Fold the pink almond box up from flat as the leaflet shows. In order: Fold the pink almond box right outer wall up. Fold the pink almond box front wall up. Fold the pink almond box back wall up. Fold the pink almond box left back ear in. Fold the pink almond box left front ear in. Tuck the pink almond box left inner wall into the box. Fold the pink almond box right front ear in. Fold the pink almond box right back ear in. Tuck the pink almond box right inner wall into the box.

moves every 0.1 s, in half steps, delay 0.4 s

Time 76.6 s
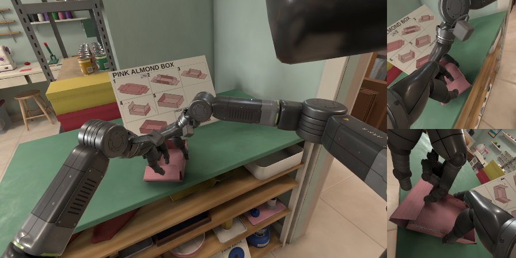C531 R471612389490600501403490521096t505487621i522615620m506611624r490615617l473599605e574571363 L472601364522597505478510403013t515472624i516431625m507457574r490460566l479461559e426591274

L493500465532500495500
L494504466534500494500
Rt500534504 L496512474534500494500
L498520480532500495500
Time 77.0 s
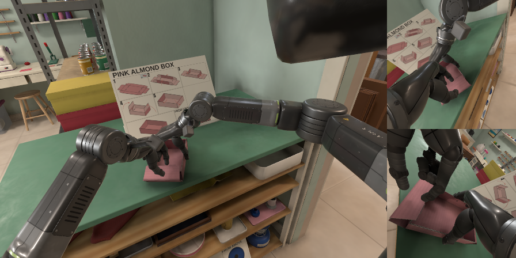C531 R471612389490600501403490521096t505487621i522615620m506611624r490615617l473599605e574570363 L471601362523596512478518404013t515473624i516433625m507457574r490460566l479461559e425593272

L500524488532500495500
L501524495534500494500
L501522497531500493500
L501520502527500495500t500499500
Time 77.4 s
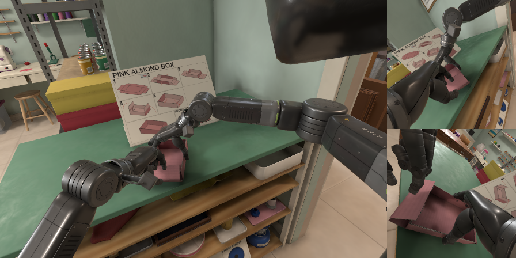C531 R471612389491600502403490521096t505487621i521615620m506611624r490615617l473599605e574571363 L470602357526590533479539410014t515473624i516433625m507457575r490460566l478461560e421604257

L503516517529500494500t500495499i500504499m500500499r500500499l500500499
L503512533526500494500t500499500i499501500r500500499l501500500
L503504545502500499500t500496499i500504499
L506496550477500504500t500502500i500499500r500500501
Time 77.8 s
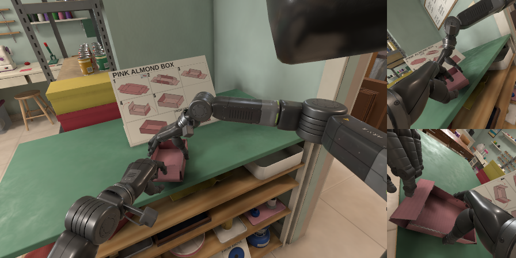C531 R471612389491600501403490521096t505487621i521615620m506611624r490615617l473599605e574571363 L471607357530577556481562424014t515473624i516433625m507457575r490460566l478461560e423614246

L506492538466498506500m500500501
Rt499534503 L505496520462498506500t500502501
L504500511464498505500t500501501
L502502508464498505500
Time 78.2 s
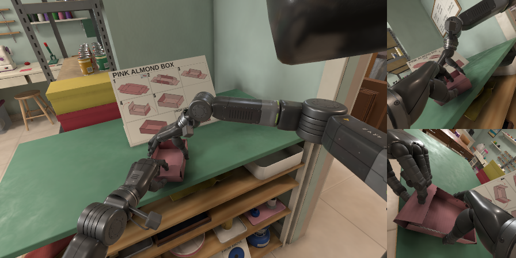C531 R471612389491600502403490521096t505487621i521615620m506611624r490615617l473599605e574571363 L471609365532572562482569430009t515470624i515435625m507457574r490460566l479461559e427618247

L502504508464496505500t500494498i500504499m500500498r500500498l500500499
L504504507464496503500m500500497r500500497l500500497
L504504507463496504500t500496499i500503500m500500497
L504504507463498504500t501496499m500500497r500500497l500500497
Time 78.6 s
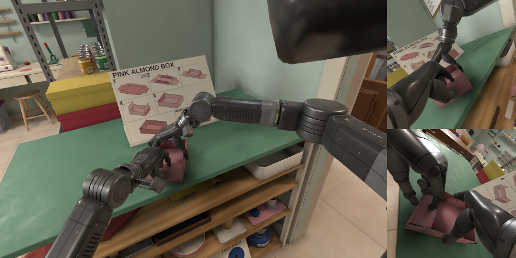C531 R471612389490600501403490521096t504487621i521615620m506611624r490615617l473599605e574571363 L472609369528587540481546413013t515473625i515434625m507457575r490460566l479461560e427609260

L506506506464496503500t501495500i500502500m500500497r500500497
L505510504464496503500t502492498i501505498m500500497r500500497l500499498
L502514503464498503500t502490498i501507498m500500497r500499498
L501516502465500504500t501488497i501508498
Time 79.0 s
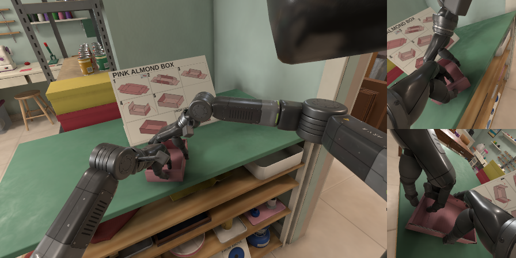C531 R471613389490600502403490521096t504488621i521615620m506611624r490615617l473599605e574571363 L472611370525596515483520403009t514471624i516437625m507457572r490460564l479461557e428601271

L502514499480500505500t501488497m499499500
L501508497t500487497i500505499
Lt501487496i501505499
L499504498t500487496i501506498
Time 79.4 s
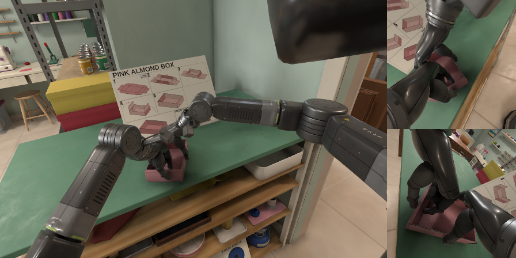C531 R471613389490600502403490521096t504488621i521615620m506611624r490615617l473599605e574571363 L473613369523597489485492402004t516468623i516442623m507457568r490460561l479460555e433592280

Rt502533504i499468509 L499504498t500486495i501508497
L499502498t500485495i501510497m500500499
L499500498t501484494i502511496
Lt501483494i502512495
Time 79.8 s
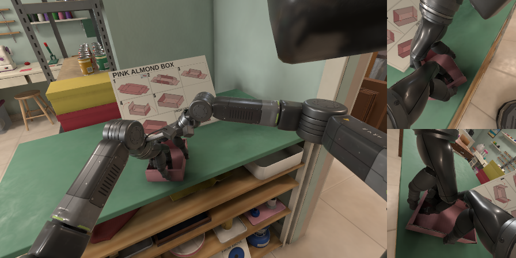C531 R471613390490599502403490521096t503488621i521615620m506611624r490615617l473599605e574571363 L473614369521596483485486402000t516464623i517445623m506456568r490459560l479460555e435590283

L499498498t501481493i502514494r499499499l500500499
Lt501480492i503515493m500500499
Lt501479492i503516493
Rt503533504 L500498500t501478491i503518492m500500498r500499498l500499499
Lt502477490
L502498499t502476490i503520491m500500498l500499499
Lt500475489i499521489
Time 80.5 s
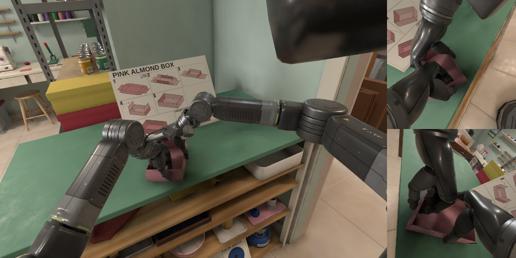C531 R471613390490599501403490521096t503487621i522615620m506611624r490615617l473599605e574571363 L473614369521596483485486402000t516463623i517446623m506456567r490459560l478460554e435590283

L505500497507498496500t500478491i500518491r500500499l501500499
L501504497515496494500t501484494i502511495m500499499r500499498l501500498
L499508498516498495500t501488496i501507497m500499498
L501512497514500496500t501491497i501504498
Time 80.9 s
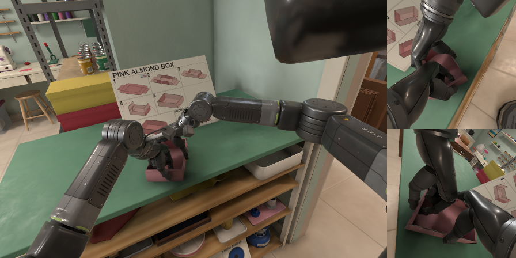C531 R471613390490600501403490521096t504487621i522615620m506611624r490615617l473599605e574571363 L472614369521596483485486402000t518463623i521446624m506456565r490458558l478459553e434590283

L501514497511500498500t501493498i500502499
L499514498506500499500t501495498i500501500
Rt504533504i499469509m499485502r500495501 L500512500t500496499i500500501m500500501l500500501
L500512500t500496499i500499501m500501502r500501501
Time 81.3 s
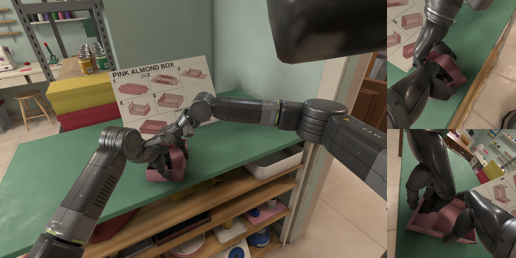C531 R471613390490599502403490521096t504488621i522615620m506611624r490615617l473599605e574571363 L473614369525597493486496401000t516463624i517446623m506455563r490457556l479459551e433594280

L499512498t500497499m500501503r500501502l500500502
Rr499497501 L499512498i500499500m500501504l501501502
Lt499497499m500501505r500501502
Lr500501502l501501502
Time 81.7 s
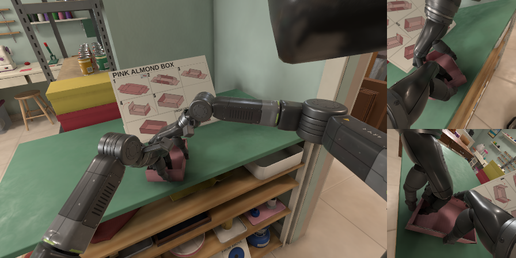C531 R471613390490600501403490521096t504487621i522614621m506611624r490615617l473599605e574571363 L473616369525597497486500401000t516465624i516444624m506455562r490457556l478459551e432596277

Lm500501505r500501502
L501514497m500500505r500500502
Li499500500r500500502l500500501
Lt500495499i500502500m500500505r500500502l500500501
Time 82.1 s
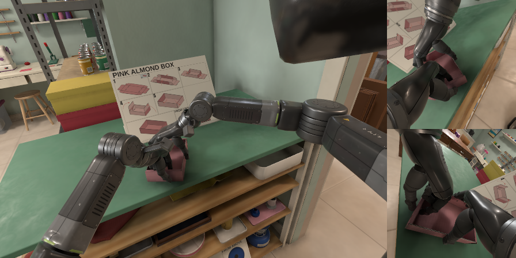C531 R471613390490600501403490521096t504487621i522614621m505611624r490615617l473599605e574571363 L473616369525597497486501401001t516466624i516443625m507456563r490458558l479459553e432596277

L500512496t500489497i501507498
L500508496t500483495i502513495m500500503r499500500l500499499
Lt501483494m500499501r499499498l500499498
Lt501483494i502512495m500499500
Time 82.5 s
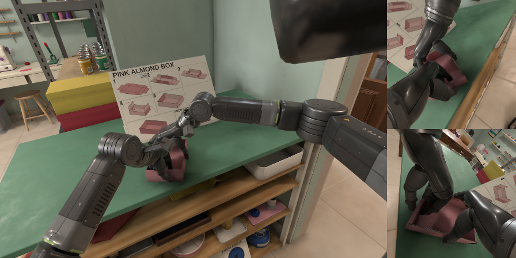C531 R471613390490600501403490521096t504487621i522614621m505611624r490615617l473599605e574571363 L473615369525597497486501401002t516466624i516442625m507456564r490458559l479460555e432596277

Ri498471508r500496501 L501512497i502511496m500500499r500499498l500499498
L501514497i502510496r500499498l500499498
hold
hold
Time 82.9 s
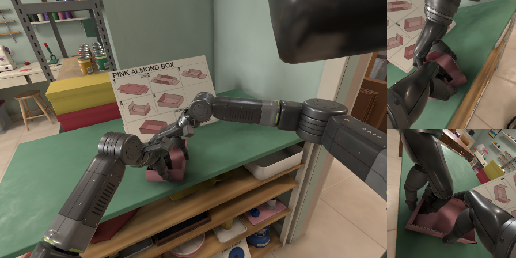C531 R471613390490600501403490521096t504487621i522614621m505611624r490615617l473599605e574571363 L473615369525597497486500401000t516464624i516446624m507455564r490458558l478459554e432596277

Lt500492497i500505498m500501500
Lt500501500i499500500m500500501r500500501l500500501
L501508497i500499500
L500504496t500501500i500498500m500500501
L500492496t500501500i500498500
L500478496t500502500i500497500
L501456497t499506500i499492501m500502503r500502503l501502502
L500440496503500501500t499506500i499490501m499500504r500501504l501501503e492466510
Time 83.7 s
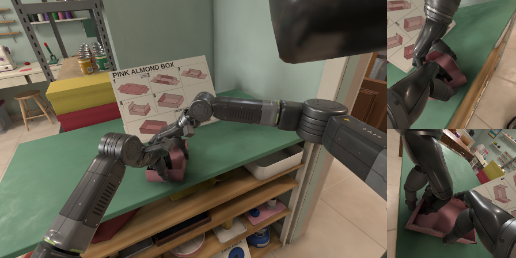C531 R471613389490600501403490520096t504487621i521615620m505611624r490615617l473599605e574571363 L473616369525597497486500401001t516466624i516446624m507454562r490457557l477458552e432596277

L500438481512504505500i498490501m499501505r500502506l501503504
L498448469522506506500i499495500m500503505r500501505l501501503
L497470476516504504500i500499500m500502505r500502503l501501503
Rt501533503m500486501 L498490489505502501500i500502500m500500505r500500502
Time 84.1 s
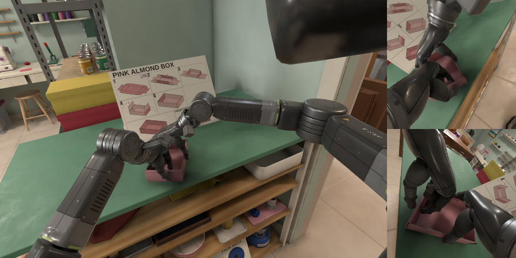C531 R471613389490600501403490520096t505487621i521615620m505611624r490615617l473599605e574571363 L473613368525597496486500401005t516468624i516441624m507454563r490457557l477458552e431594278

Lr500500502l500500502
Li500501500m500500502
Lm500500501
Lm500500501
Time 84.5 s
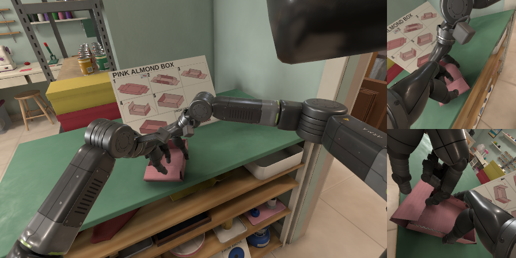C531 R471612389491600501403490521096t506487621i521615620m505611624r489615617l473599605e574571363 L473601365522597507484510402014t515473624i515431625m507457570r490460564l479461557e427592275

Rt499533503i499469509
L499500498
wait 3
R502508496t498524503i500474508m501488501 L494498485515502498500
Rt497518502i500477508m501490501r500497501 L489496469527502495500
R501506497t497513502i500479507m500491501r500498501 L487498463532502495500
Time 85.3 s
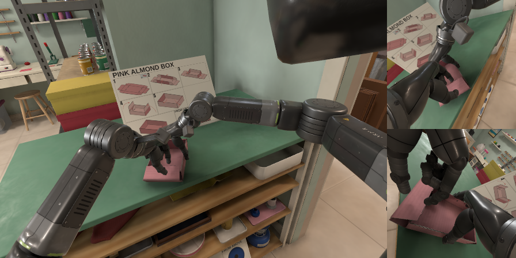C531 R471612389491600501403490521096t505488621i521615620m505611624r490615617l473599605e574571363 L473601364522597506483510402014t515473624i515432625m506456574r490460566l478461559e427592275

R502504496t498510501i499481507m500492501 L490504464535504496500
Rt499507501i499483507m500493501 L492512470535504496500
Rt500506501i499483506m500494501 L495518475534502494500
Rt501504501i500485506 L498522485532502495500
